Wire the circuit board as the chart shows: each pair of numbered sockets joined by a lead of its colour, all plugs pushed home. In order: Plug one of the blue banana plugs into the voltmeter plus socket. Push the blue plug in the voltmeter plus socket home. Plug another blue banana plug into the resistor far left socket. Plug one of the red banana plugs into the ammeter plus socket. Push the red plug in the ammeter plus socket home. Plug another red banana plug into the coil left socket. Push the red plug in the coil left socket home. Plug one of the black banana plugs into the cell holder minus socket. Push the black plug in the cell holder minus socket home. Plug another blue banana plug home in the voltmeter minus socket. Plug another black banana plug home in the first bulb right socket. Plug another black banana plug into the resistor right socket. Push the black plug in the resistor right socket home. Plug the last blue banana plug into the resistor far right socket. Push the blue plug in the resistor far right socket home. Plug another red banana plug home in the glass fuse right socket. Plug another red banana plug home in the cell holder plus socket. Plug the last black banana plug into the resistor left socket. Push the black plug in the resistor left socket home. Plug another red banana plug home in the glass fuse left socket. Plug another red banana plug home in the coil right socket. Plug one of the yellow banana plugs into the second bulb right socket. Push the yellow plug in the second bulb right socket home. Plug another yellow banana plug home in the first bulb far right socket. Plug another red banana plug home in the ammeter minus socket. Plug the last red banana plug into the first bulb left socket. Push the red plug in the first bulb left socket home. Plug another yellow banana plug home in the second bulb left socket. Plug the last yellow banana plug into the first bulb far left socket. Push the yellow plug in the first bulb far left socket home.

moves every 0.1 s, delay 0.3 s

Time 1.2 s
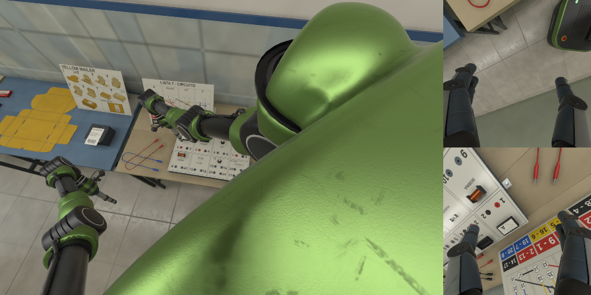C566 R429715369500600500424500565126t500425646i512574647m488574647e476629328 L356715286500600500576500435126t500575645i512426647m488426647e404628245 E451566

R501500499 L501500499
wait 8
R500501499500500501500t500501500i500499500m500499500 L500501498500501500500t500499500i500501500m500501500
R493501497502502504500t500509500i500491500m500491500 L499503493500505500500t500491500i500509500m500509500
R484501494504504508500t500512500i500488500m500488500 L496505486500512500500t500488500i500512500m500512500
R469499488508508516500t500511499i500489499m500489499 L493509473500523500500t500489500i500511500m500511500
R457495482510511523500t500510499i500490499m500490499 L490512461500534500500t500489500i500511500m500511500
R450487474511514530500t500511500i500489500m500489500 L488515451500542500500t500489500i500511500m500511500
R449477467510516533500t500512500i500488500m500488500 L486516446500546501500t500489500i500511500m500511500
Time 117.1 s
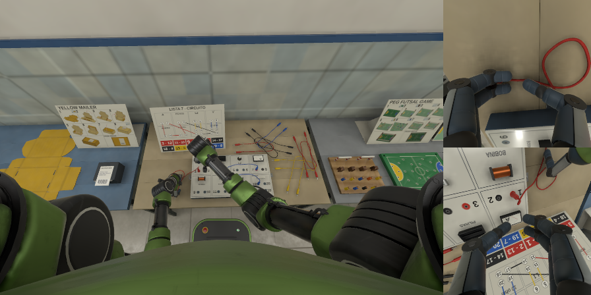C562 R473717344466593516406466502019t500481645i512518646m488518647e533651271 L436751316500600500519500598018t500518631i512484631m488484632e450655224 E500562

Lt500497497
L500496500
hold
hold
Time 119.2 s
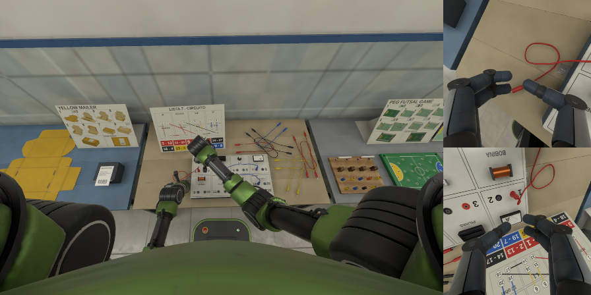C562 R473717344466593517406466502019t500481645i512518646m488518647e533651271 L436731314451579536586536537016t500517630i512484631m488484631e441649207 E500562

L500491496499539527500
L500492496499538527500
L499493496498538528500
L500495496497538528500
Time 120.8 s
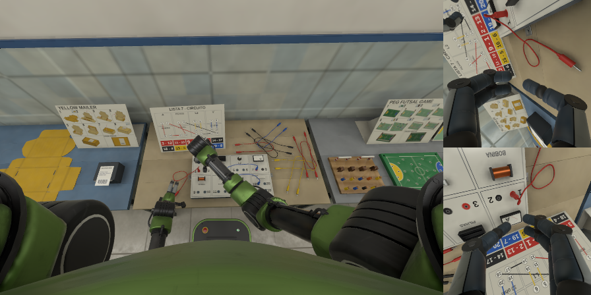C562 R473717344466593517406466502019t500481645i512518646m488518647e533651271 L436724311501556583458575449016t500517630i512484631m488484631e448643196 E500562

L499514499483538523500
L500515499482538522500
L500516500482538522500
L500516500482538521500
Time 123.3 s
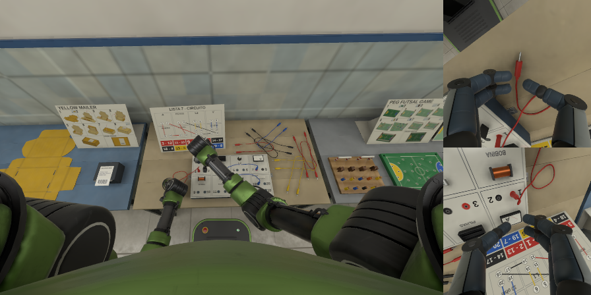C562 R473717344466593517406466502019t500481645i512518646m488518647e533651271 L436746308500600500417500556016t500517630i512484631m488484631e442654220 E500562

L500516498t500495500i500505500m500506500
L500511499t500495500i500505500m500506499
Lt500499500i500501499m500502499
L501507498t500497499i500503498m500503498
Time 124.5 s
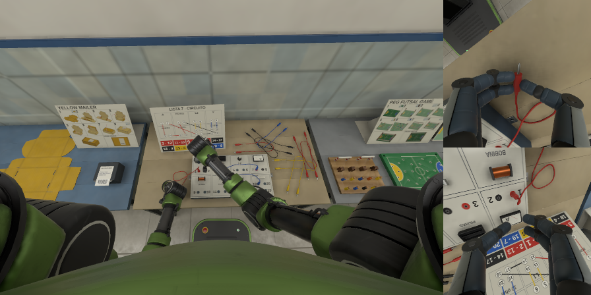C562 R473717344466593516406466502019t500481645i512518646m488518647e533651271 L434748306500600500418500557007t500512628i512488630m488489630e443654220 E500562

hold
hold
hold
hold
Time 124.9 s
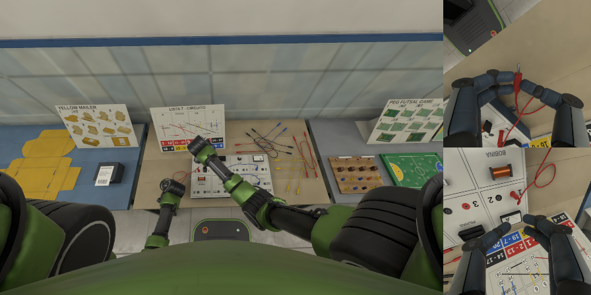C562 R473717344466593517406466502019t500481645i512518646m488518647e533651271 L434741306500600500418500557007t500512628i512488630m488489630e442652216 E500562

R494499499497496500500t500498500i500502500m500502500 L502498503504499499500
R487496499494492499500 L505494506510497498500
R476489499489483499500 L510488512519494495500
R467483498485476498500 L515483517527492492500
R461475496481469498500 L519477522533490487500
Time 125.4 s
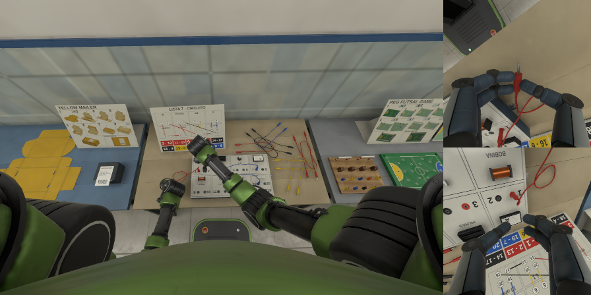C562 R472717344466593515406466500021t500480645i512518646m488519647e533651272 L435740307501600502418499557007t500512628i512488630m488489630e442652216 E500562

R459470494479467498500 L522474525536489483500
R465472491481469499500 L524473528536489479500
R472479489484475500500 L525472529535490476500
R483490489489483500500 L525472529533490473500
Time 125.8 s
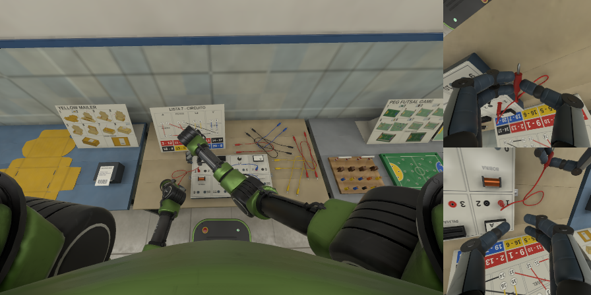C562 R462711342468594490408466481023t500479645i512519646m488520647e524645281 L440734313508595531412492548007t500512628i512488630m488489630e440650210 E500562

R491499491494490500500 L524473528531491471500
R497503494 L521477524525493473500
L517482520520495477500
R500502498 L512488513513497484500
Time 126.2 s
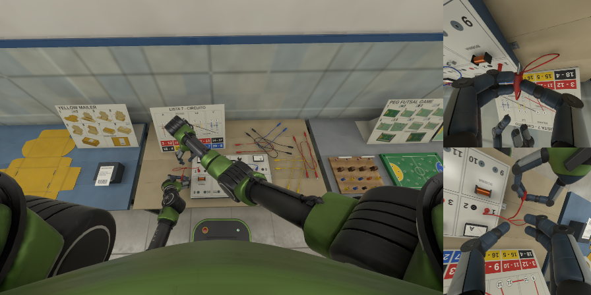C562 R453705339475590466415462463023t500479645i512519646m488520647e513635290 L448724324524571566406500535007t500512628i512488630m488489630e438647204 E500562

L507493508
L503497503503500496500
hold
L501500500501500499500
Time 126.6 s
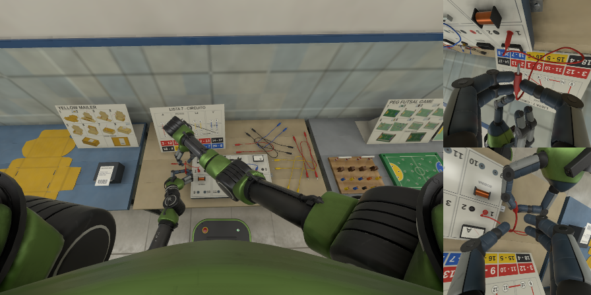C562 R452705338476590464416462461023t500479645i512519646m488520647e511634291 L453718330535548580406515531007t500512628i512488630m488489630e438648205 E500562

hold
hold
L500501499
hold
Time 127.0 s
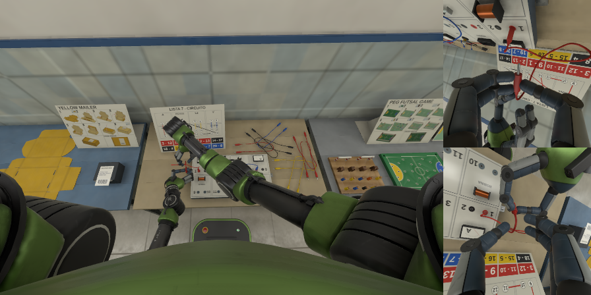C562 R452705338476590464416462461023t500479645i512519646m488520647e511634291 L454717331536546581407517531007t500512628i512488630m488489630e438648205 E500562

hold
R501504497
R501508495
R501513491
R500517489t500504500i500496500m500495500
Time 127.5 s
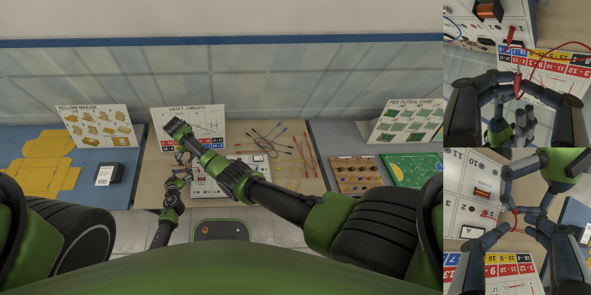C562 R452705338476590464416462461023t500479645i512519646m488520647e511634291 L454717331536546581407517531007t500512628i512488630m488489630e438648205 E500562

R500518489501499500500t500505500i500495500
R500516491t500505500m500495500
R501511494t500505500i500495500m500495500
R501506496500500500500t500501500i500499500m500499500
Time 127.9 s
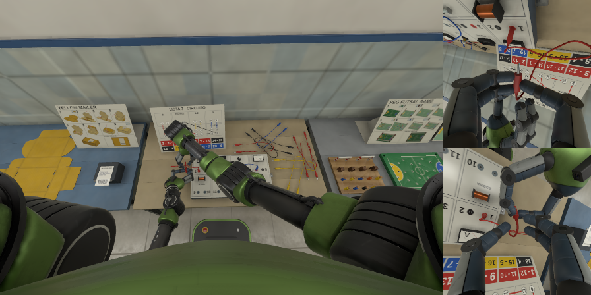C562 R452709335476590464416462461020t500481645i512518647m488518647e512635289 L453717331536546581407517531007t500512628i512488630m488489630e438648205 E500562

R501503498t500508497i500494498m500494498
Rt500502500i500497500m500497500
Rt500507497i500494498m500494498
Rt500512494i500489496m500491496 Lt500496498i500503499m500504498
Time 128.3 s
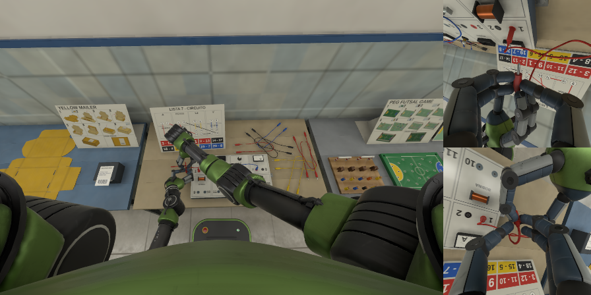C562 R452713333476590464416462460011t500486645i512514647m488513647e512636288 L453717331536546581407517531007t500512628i512488630m488489630e438648205 E500562

Rt500517491i500485494m500487494 Lt500499499i500501500m500501499
Rt500513493i500486494m500492496 Lt500501500i500499500m500499500
Rt500509496i500487495m500498499 Lt500502500i500498500m500497501
Rt500502500i500491497m500503502 Lt500503500i500496500m500496501
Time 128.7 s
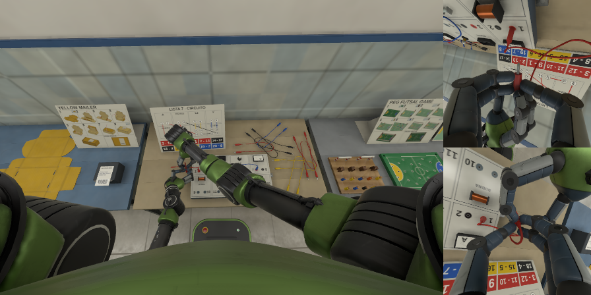C562 R453713333476590464416462460000t500491643i512513646m488505644e512635288 L454717331536546581407517531007t500512628i512488630m488490630e438648205 E500562

Rt500500501i500493497m500505502 Lt500504500i500495500m500495501
Rm500504502 Lt500506500i500495500m500493501
Rt500501500i500494498m500503501 Lt500504500
Lt500502501m500497500
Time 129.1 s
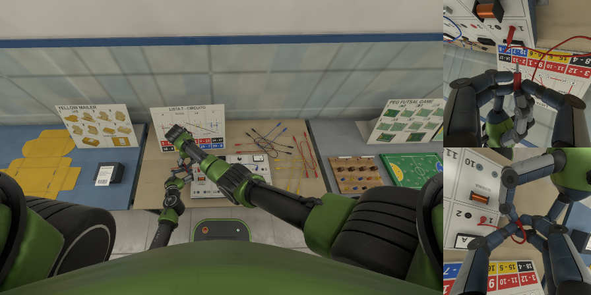C562 R453713333476590464416462460000t500492643i512513646m488503643e512635288 L453717331536546582407517531012t500516629i512486630m488487630e438648205 E500562

Ri500495499m500501501
Rt500504498m500499500
Rt500509497i500491497m500496499
R501499500t500511495i500489495m500494497 L499500497
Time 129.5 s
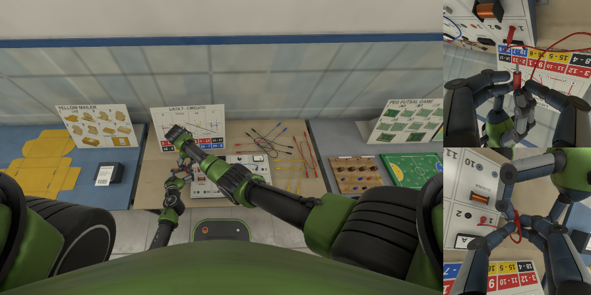C562 R453713333476590464416462460003t500490644i512512646m488506644e512635288 L454717331536546581407517531022t500520629i512482630m488481631e438648205 E500562

R501497502i500488495 L497498492
R502494502t500509496i500487495m500496499 L493497486500499500500t500497500i500503501m500503500
R507493501501498501500 L483497484501495498500t500498499i500501500m500501499
R515493498502496502500 L471498486502490495500t500497500i500503500m500503500
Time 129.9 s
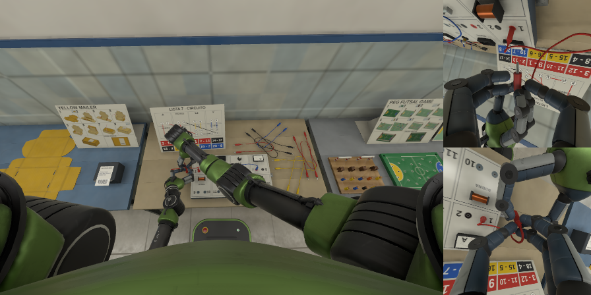C562 R453713333476590464416462460000t500492644i512513646m488503643e512635288 L453717331536546581407517531022t500520630i512482630m488481631e438648205 E500562

R528497492503493503500i500486495 L460500493503484493500t500498499i500501499m500502499
R539500485504490504500t500510496i500484493m500497498 L455502500504480491500t500501500i500500501m500501499
R547504476506486507500t500508497i500486494m500498499 L462503504504482492500t500498499i500502499m500501499
R548507469508482509500t500511495i500483493m500496498 L472503504503487494500t500501500i500499500m500499500
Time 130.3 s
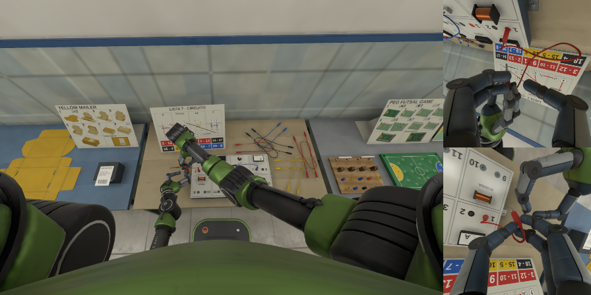C562 R455710334476590465418462458000t500492643i512513647m488502643e514637287 L447716326532544584405520525018t500517629i512484630m488482631e442646201 E500562

R538513460510477511500t500514493i500481492m500494497 L484502502501492497500t500498499i500502499m500502500
R522519454512473512500t500517491i500479490m500492496 Lt500496498i500503499m500503499
R500525454512473512500t500518490i500481492 Lt500494497i500504498m500505498
R483529459511475511500t500512495i500486495m500498499 Lt500495498i500504499m500504499
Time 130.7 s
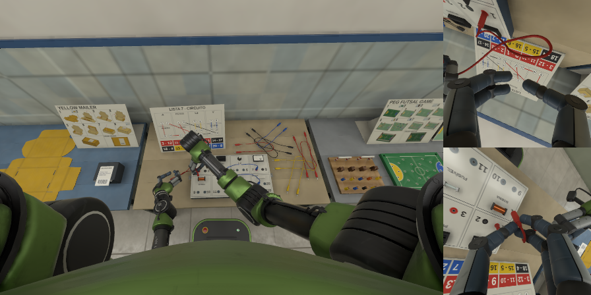C562 R469712326474591467429459443000t500492644i512512647m488501643e528649275 L435717327520538590404527509016t500517629i512484630m488483630e450646202 E500562

R478529470508482509500t500509496i500487495m500499500 Lt500503503i500498502m500499502
R482526480505488506500t500512494i500484493m500497498 Li500497502
R490519490t500515492i500481492m500494497
R495511496t500514493i500482492
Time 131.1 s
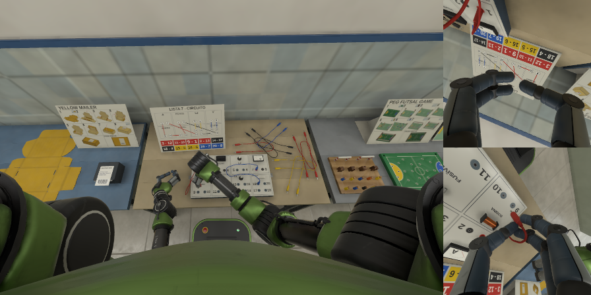C562 R469719313472591471455461420000t500493643i512513647m488501643e541655259 L433716328518538591404528507007t500511626i512488629m488487629e451646203 E500562

Rt500509496i500486494m500498499 Lt500501500m500499500
hold
hold
hold
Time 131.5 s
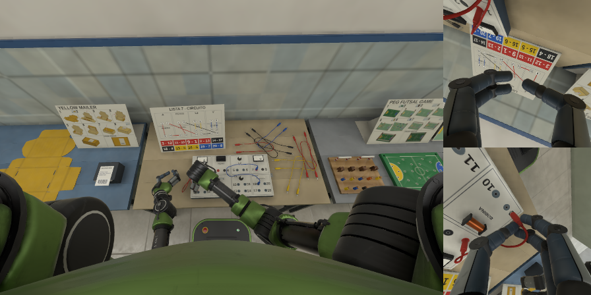C562 R466725309471591472462462416000t500494643i512513647m488500643e542656257 L433717328518538591404528507014t500516630i512485631m488485631e451646203 E500562

hold
hold
R500501500
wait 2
R500504500
R500508500500500501500
R501513499501500502500
R501516499
R501517499501500502500
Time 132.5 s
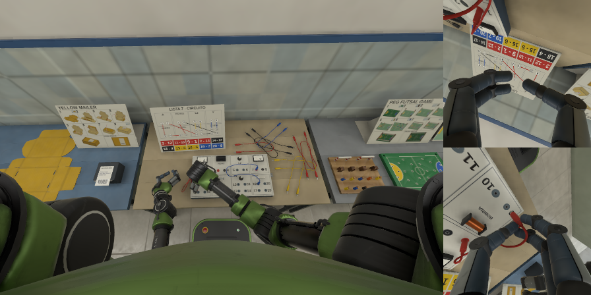C562 R466725309470591472462461416000t500494643i512514647m488501643e542656257 L433717328518538591404528507015t500517630i512485631m488484631e451646203 E500562

R501516500
R500514500
R501514500
R501513500
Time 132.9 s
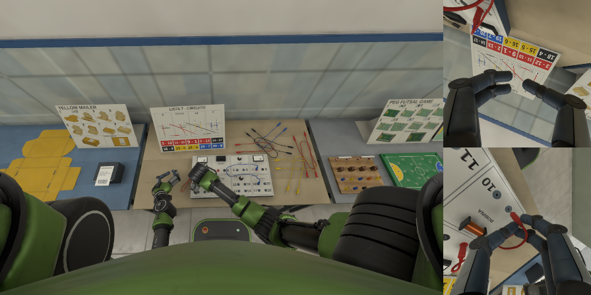C562 R466730309469591472463461416000t500494643i512514647m488501643e543656257 L433717328518538591404528507015t500517630i512485631m488484631e451646203 E500562

R502513500t500508496i500488496
Rt500502499i500496499m500499500
R500505499t500498501i500500499m500501500
R500500499t500497501i500501500m500502500
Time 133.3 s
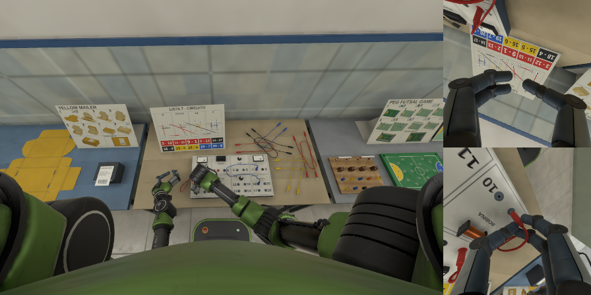C562 R466734309468591472463461416000t500494643i512514647m488501643e542656257 L433717328518538591404528507015t500517630i512485631m488484631e451646203 E500562

R500498498501500500500t500496500i500502499m500503500
R500496498504500499500
R499494497508500498500t500496502i500497499m500502504
R499491496512500498500t500495502i500498499m500502503
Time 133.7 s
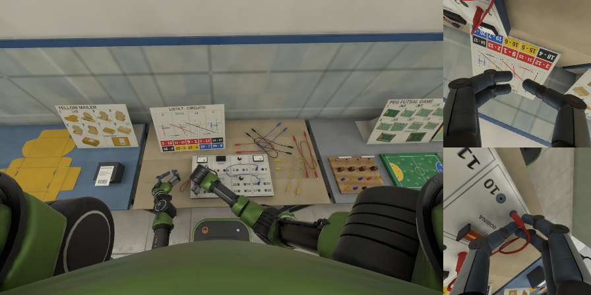C562 R466735309468591472463461416000t500493643i512516648m488502643e542656257 L433717328518538591404528507015t500517630i512485631m488484631e451646203 E500562

R499491496513500498500i500499500m500500502
R500492496511500498500t500504499i500495499m500498499
R499495498507500499500t500517493i500486495m500489495
R500498499504500499500t500504500i500495500m500499500
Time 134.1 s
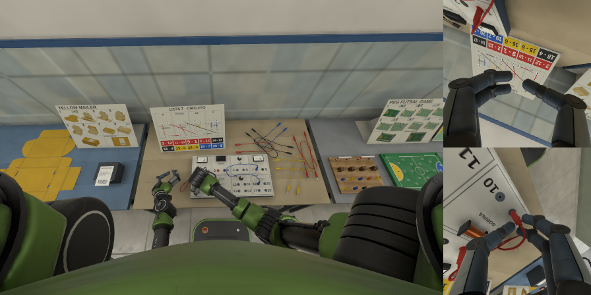C562 R466734309469592477463466414005t500488644i512516647m488505646e543656255 L433717328518538591404528507015t500517630i512485631m488484631e451646203 E500562

Rt500498502i500501501
Rt500506498i500494498m500495498
Rt500518490i500484493m500485493
R500502499t500522487i500481491m500482490
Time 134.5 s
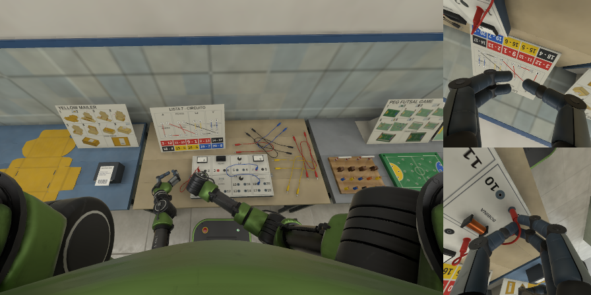C562 R465731308471595488462477410000t500493643i512509645m488502645e546657253 L433717328518538591404528507015t500517630i512485631m488484631e451646203 E500562

R500504500
R501507500
R502510500t500521487i500481490m500484491
R502514500t500522486i500480490m500483490
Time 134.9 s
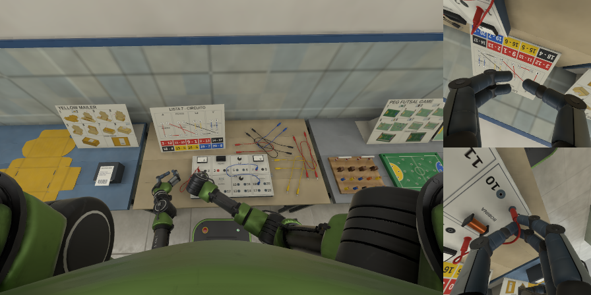C562 R465731308471595489462478410000t500495643i512508645m488499644e546657253 L433717328518538591404528507015t500517630i512485631m488484631e451646203 E500562

R503516500
R503517500
R504517502t500516490i500483492m500485491
R506517502t500512494i500487496m500488494
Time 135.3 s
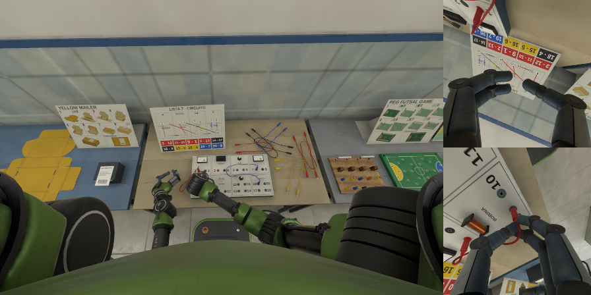C562 R465732309471595489462478410000t500496642i512508645m488498644e545657253 L433717328518538591404528507015t500517630i512485631m488484631e451646203 E500562

Rt500508496i500490498m500491495
R507516501t500504498i500493500m500494497
R506516499t500500501i500495501m500496498
Rt500496503i500498503m500499500
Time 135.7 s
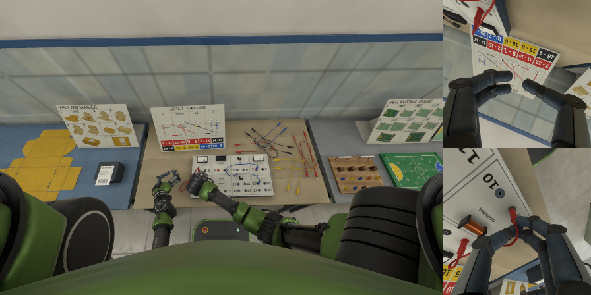C562 R464733310471595489462478410000t500501640i512506641m488498644e544656255 L433717328518538591404528507015t500517630i512485631m488484631e451646204 E500562

R505515499t500493504i500499504m500500501
R505513500m500499500
R505510500
R504502500t500492503i500498499m500503500
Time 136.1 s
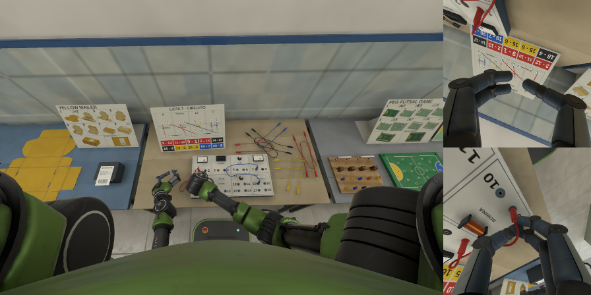C562 R464733310471595489462478410000t500501640i512507642m488501645e544656255 L433717328518538591404528507015t500517630i512485631m488484631e451647204 E500562

R504495498t500488503i500502499m500512501
R504494497t500485503i500504499m500517502
R503495497t500487503i500504500
Rt500493501i500503500
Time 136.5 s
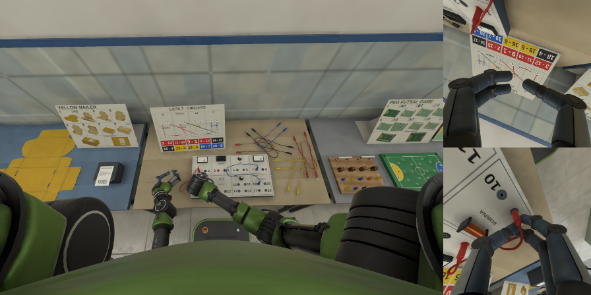C562 R465735309471595489462478410000t500497642i512513647m488500645e545656254 L434717328518538591404528507015t500517630i512485631m488484631e451646202 E500562

R499499499
R499497500t500499500
R500494500
R500490500
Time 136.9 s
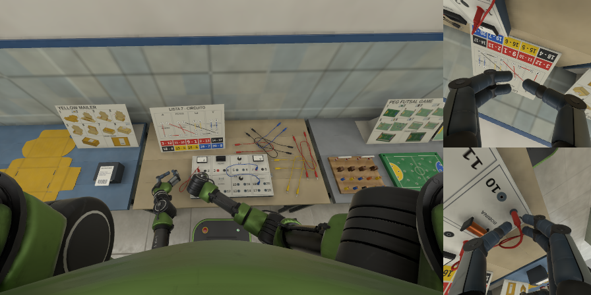C562 R465733308471595489462478410017t500482646i512517647m488516647e545657253 L433716328517538591404528507015t500517630i512485631m488484631e451646203 E500562

R501487499
R500488499
R500492499
hold
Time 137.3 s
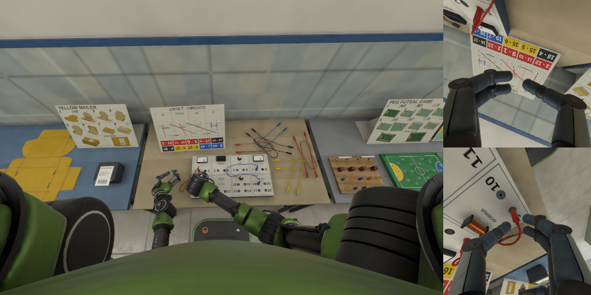C562 R466731308471595489462478410019t500481646i512518647m488517647e546657253 L433716328518538591404528507015t500517630i512485631m488484631e451646203 E500562

R500499500
hold
hold
hold
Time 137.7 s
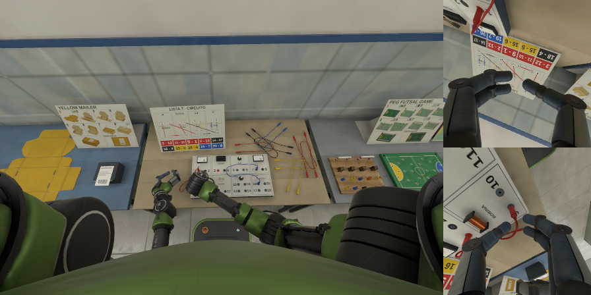C562 R465728308471595489462478410019t500481646i512518647m488517647e546657252 L433716328518538591404528507015t500517630i512485631m488484631e451646203 E500562

R501504501t500503499i500498499m500497499
R501506501t500508497i500495498m500494498
R502509501t500505500i500495500m500495500
R501510501t500503501i500497501m500496501
R501508501t500502501i500497501m500497501
R501506500t500504500i500496500m500495500
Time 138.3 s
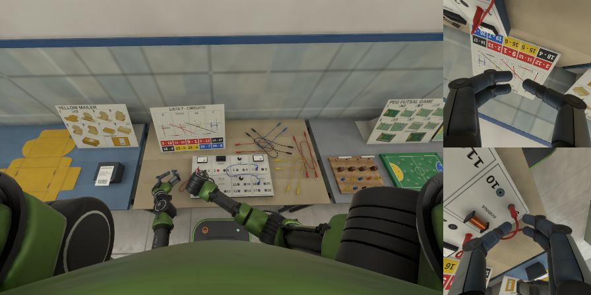C562 R466728308471595489462478410017t500483645i512517646m488516646e546657253 L433717328518538591404528507015t500517630i512485631m488484631e451646203 E500562

Rt500505500i500495500m500494500
Rt500504500i500495500m500494500
R500502500t500504500i500495500
R500503500t500505498i500496498m500496498
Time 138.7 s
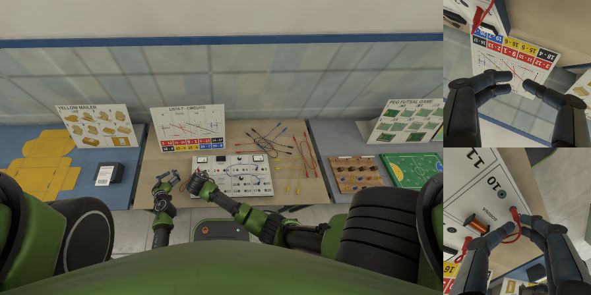C562 R466731309471595489462478410007t500488645i512512647m488511647e546657253 L433717328518538591404528507015t500517630i512485631m488484631e451646203 E500562

R500505500t500515492i500487494m500488494
R500506500t500523486i500480490m500482490
R500506500t500525484i500477488m500481489
Rt500525483i500476487m500481489
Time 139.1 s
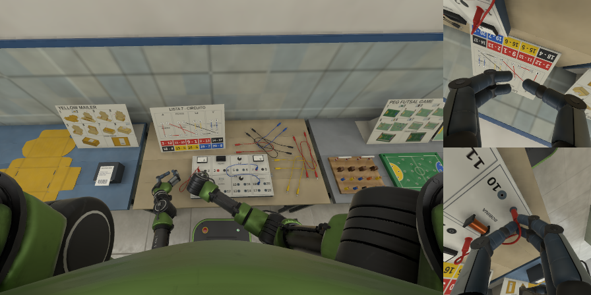C562 R466731309471595489462478410000t500492645i512509647m488504647e546657253 L433717328518538591404528507015t500517630i512485631m488484631e451646203 E500562

Rt500525484
Rm500483490
hold
hold
